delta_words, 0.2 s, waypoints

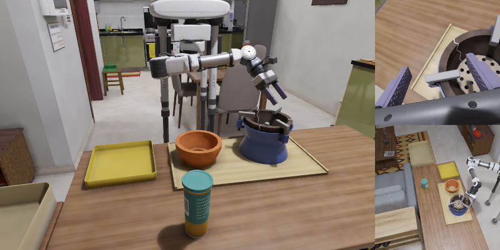R 368 315 888, 54 67 -50, -67 -1 -74, 85. Camera 533, 0 44 90, 100 0 0

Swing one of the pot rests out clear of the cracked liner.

R left 1 down 8 near 1
